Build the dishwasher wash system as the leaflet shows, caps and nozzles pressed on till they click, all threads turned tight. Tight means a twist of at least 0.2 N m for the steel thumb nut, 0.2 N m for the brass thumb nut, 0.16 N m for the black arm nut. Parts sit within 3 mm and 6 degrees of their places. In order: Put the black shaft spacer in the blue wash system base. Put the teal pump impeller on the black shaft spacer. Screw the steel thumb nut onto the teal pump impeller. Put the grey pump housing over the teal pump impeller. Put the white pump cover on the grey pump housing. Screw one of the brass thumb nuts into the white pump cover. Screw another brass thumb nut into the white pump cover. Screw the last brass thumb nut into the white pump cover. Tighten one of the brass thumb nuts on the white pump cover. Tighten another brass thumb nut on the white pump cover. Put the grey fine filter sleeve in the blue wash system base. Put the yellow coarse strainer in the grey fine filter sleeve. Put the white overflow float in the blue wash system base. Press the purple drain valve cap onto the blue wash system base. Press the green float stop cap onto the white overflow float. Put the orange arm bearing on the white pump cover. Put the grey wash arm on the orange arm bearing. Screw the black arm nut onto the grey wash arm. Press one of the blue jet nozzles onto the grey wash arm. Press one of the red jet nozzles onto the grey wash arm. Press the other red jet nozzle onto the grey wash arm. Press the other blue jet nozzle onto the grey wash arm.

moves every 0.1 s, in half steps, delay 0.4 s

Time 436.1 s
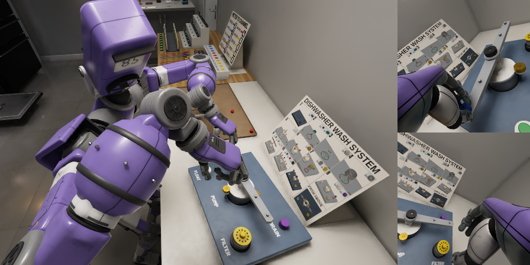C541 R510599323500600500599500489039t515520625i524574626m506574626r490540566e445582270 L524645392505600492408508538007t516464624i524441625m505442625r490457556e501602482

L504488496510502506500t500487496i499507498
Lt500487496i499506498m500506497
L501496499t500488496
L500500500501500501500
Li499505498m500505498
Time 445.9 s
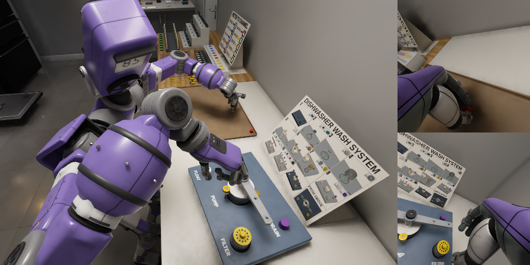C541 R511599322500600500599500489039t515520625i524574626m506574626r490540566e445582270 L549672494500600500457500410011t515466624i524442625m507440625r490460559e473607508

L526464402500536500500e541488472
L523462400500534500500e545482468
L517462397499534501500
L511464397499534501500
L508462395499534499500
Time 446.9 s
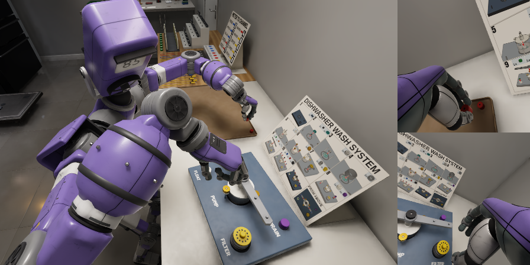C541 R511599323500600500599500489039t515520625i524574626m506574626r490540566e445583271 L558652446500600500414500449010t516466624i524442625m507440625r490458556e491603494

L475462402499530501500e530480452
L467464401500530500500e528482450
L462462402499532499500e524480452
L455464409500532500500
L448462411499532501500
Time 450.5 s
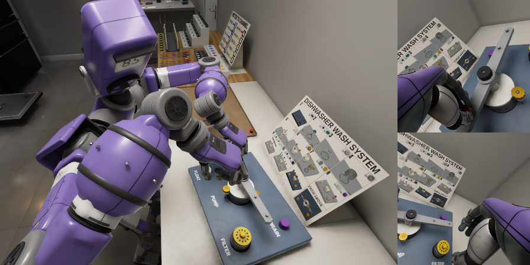C541 R511599322500600500599500489039t515520625i524574626m506574626r490540566e445582270 L529641376500600500405500531010t515467624i523443625m506441625r490457556e511597460

L499508504490500494500t503471487i498513495m500514493
L499510504491500495500t503471487
L500512503t503471487i497514494r500500499
L500516500497500500500m498515493
L500518500
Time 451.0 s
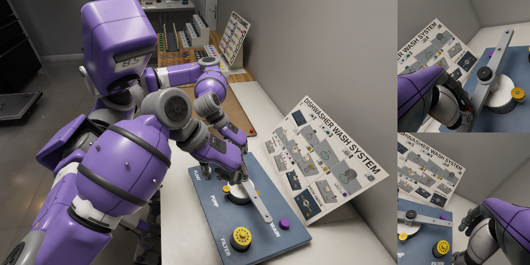C541 R511599322500600500599500489039t515520625i524574626m506574626r490540566e445582270 L529641376502600497405503531009t515466624i523443625m506441625r490457556e510598462

L500520500
L501522501
L501522501
L501520501500500500500
hold
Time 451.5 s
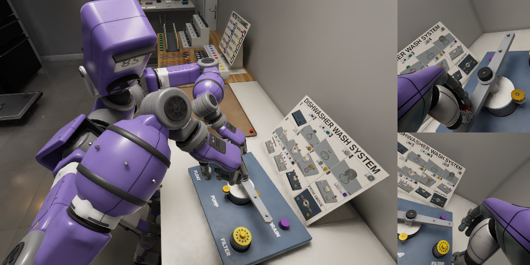C541 R511599323500600500599500489039t515520625i524574626m506574626r490540566e445582270 L529643376504600493405506530008t516465624i523443625m506440625r490457556e510600463

hold
L500514500t503474489i498512495m500513494
L500510500t502478492i498510497m500511496
L501504499504500504500t501482493i498508497m500509496
L503498497509500505500t501484494i498507497m500508497
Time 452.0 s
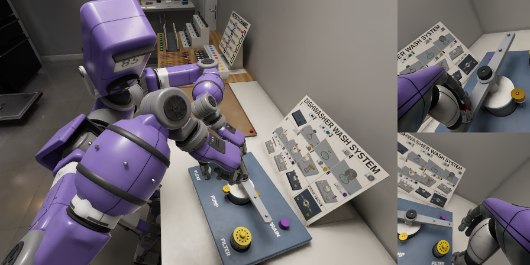C541 R510599323500600500599500489039t515520625i524574626m506574626r490540566e445582270 L529644376505600492405508530007t516464624i523444625m505441624r490457556e510601464

L503496497510500506500t501485495i498507497m500507497
L501496496510498506500t501487496i499506498
L500496497507498504500m500506498
Lt500492498i499503499m500504499
hold
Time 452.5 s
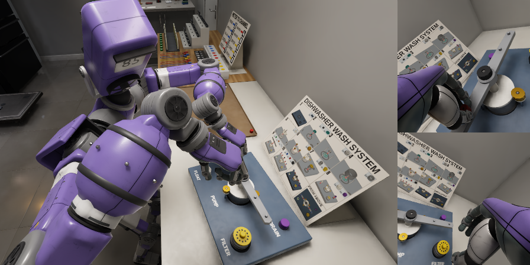C541 R511599322500600500599500489039t515520625i524574626m506574626r490540566e445582270 L529643376502600497405503531008t516465624i524443625m506440625r490457556e511599461

hold
Lt500495499i500502499m500502499
Lt500499500i500501500m500501500
Lt500501500i500499500m500499500
Lt500501500i500499500m500498500
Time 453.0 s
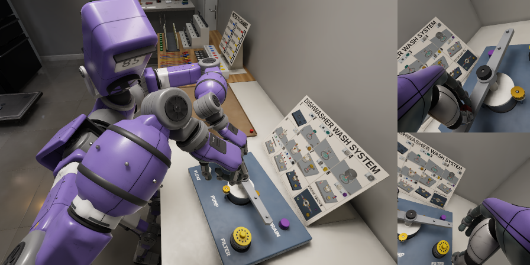C541 R511599322500600500599500489039t515520625i524574626m506574626r490540566e445582270 L529642376500600500405500530010t516466624i524443625m506440625r490457556e511598459

Lt500502500i500498500m500497500
Lt500502500i500497500m500497500
Lt500507500i500491500m500493500r500501503
Lm500495500r500502506
Li500494500m501497500r500502508
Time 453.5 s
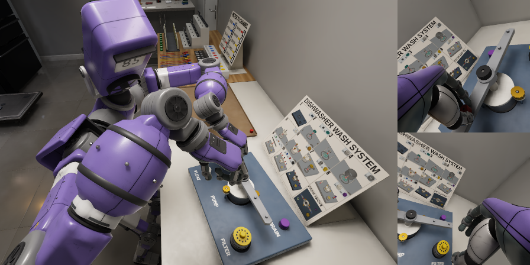C541 R511599322500600500599500489039t515520625i524574626m506574626r490540566e445582270 L529642376500600500405500530014t516468625i524441625m505438625r490457556e511598459

Lr500501506
Lr500501504
hold
hold
L501498499r500500501
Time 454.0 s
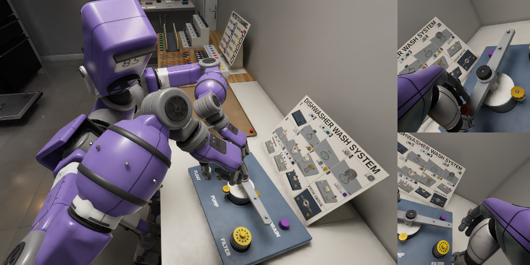C541 R511599322500600500599500489039t515520625i524574626m506574626r490540566e445582270 L529642376500600500405500530028t516475625i524432625m506432625r490459564e511598459

L500490500
L500476500
L500460500e497470500
L500446500
L500452500
L500476500
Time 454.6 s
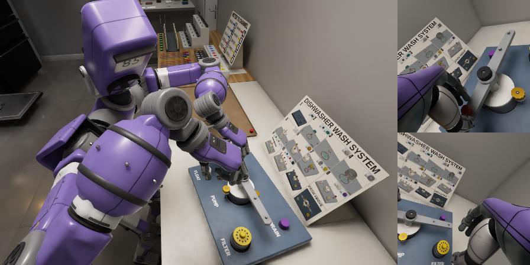C541 R511599322500600500599500489039t515520625i524574626m506574626r490540566e445582270 L529640376500600500405500530028t515475625i524432625m506432625r490460566e511597459

hold
hold
hold
L510504509500492500500
L520508520500484500500
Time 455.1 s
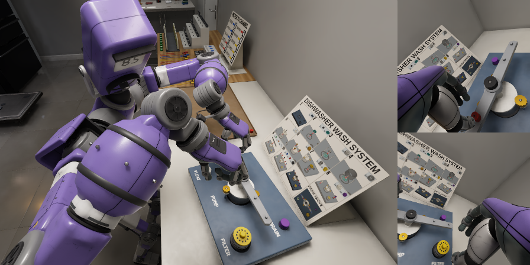C541 R511599322500600500599500489039t515520625i524574626m506574626r490540566e444582270 L529631376500600500405500530028t515475625i524432625m506432625r490460566e510591459

L529514531500476500500t499500500
L533518538500468500500
L536520543500464500500
L537518546500464500500
L535518550500464500500
L534520552500462500500e495504517
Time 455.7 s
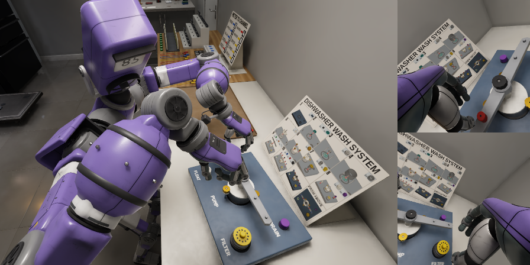C541 R511599322500600500599500489039t515520625i524574626m506574626r490540566e444582270 L533633380500600500402500519028t515475625i524432625m506432625r490460566e510592460

L531520552500462500500
L528518552501464499500
L527518551501464499500
L526520552500464500500
L524520554500464500500
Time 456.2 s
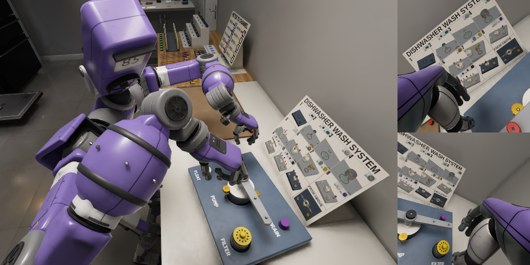C541 R511599322500600500599500489039t515520625i524574626m506574626r490540566e445582270 L544639394500600499402500482028t515475625i524432625m506432625r490460566e509595465

L521518554500464500500e495500512
L520520556501462501500e495490512
L519518554501464499500e496488507
L519518554501464499500e495484509
L517518556500464500500e494482510
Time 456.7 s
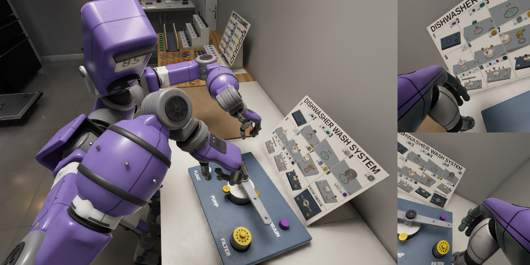C541 R511599322500600500599500489039t515520625i524574626m506574626r490540566e445582270 L551644408500600499414500450028t515475625i524432625m506432625r490460566e508598469

L514518553500464500500e495490509
L512518553500464500500e497490503
L516518552500462500500e499494501
L520518553500464500500
L521520551501464501500
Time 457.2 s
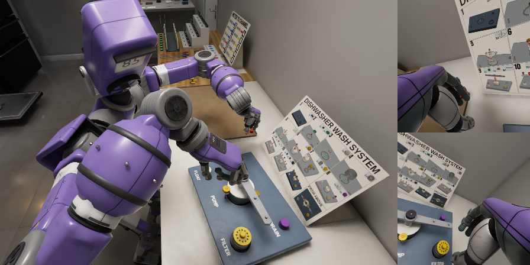C541 R511599322500600500599500489039t515520625i524574626m506574626r490540566e445582270 L556649423500600500436500424028t515475625i524432625m506432625r490460566e506594472

L524520551500464500500
L525520550501464499500
L527520551501464499500
L525520550500464500500
L524522545500468500500
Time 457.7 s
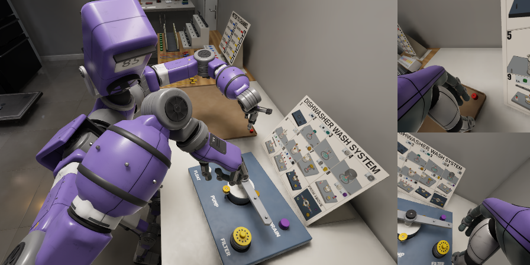C541 R511599322500600500599500489039t515520625i524574626m506574626r490540566e445582270 L561654438500600500466500406028t515475625i524432625m506432625r490460566e506596472

L519524536501474499500
L513526528501482499500
L506516514500490500500
hold
hold
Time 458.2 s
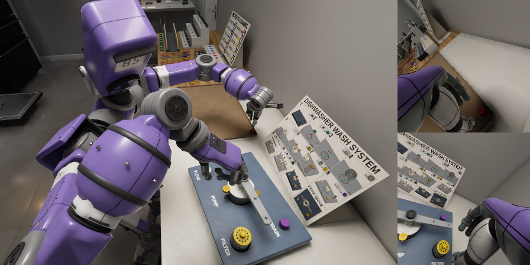C541 R511599322500600500599500489039t515520625i524574626m506574626r490540566e445582270 L568660451500600500498500400028t515475625i524432625m506432625r490460566e508601470

hold
L499528501501496499500e503508494
L497554500501492499500e505522488
L496560499500490500500e505528486
L496550499500492500500
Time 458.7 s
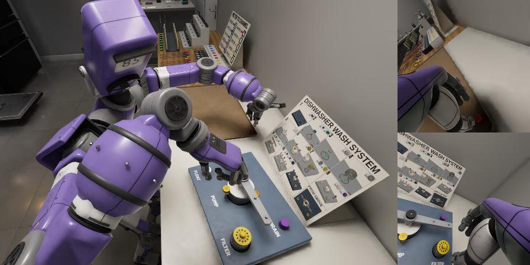C541 R511599322500600500599500489039t515520625i524574626m506574626r490540566e445582270 L569662453500600500504500400028t515475625i524432625m506432625r490460566e508602469

L499534499
L500524500
L500510500
L500504500
hold
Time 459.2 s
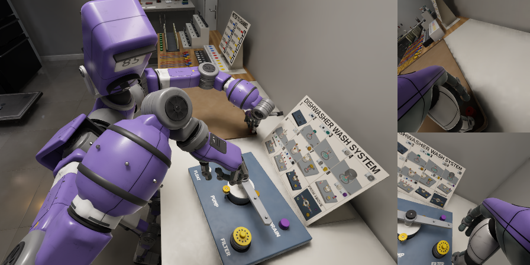C541 R511599322500600500599500489039t515520625i524574626m506574626r490540566e445582270 L568675453500600500511500401028t515475625i524432625m506432625r490460566e509607466

hold
Lt500496500i500503500m500503500
Lt500494500i500505500m500505500
Lt500494500m500505500
Lt500495500i500505500m500505500
Lt500495500i500505500m500505500
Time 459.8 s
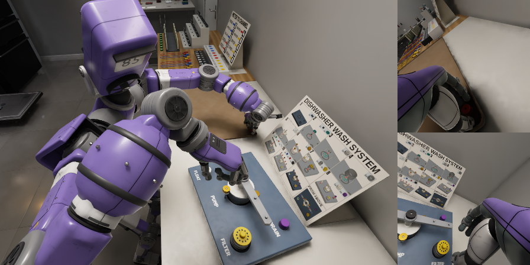C541 R511599322500600500599500489039t515520625i524574626m506574626r490540566e445582270 L568677453500600500511500401027t515474625i524432625m506432625r490460566e509609465

Lt500495500i500505500m500506500
Lt500499500i500501500m500506500
Lt501496499i499502499m500501499
Lt501491497i499503499m500502498r500500499
Lt501490497i499504499r500500497
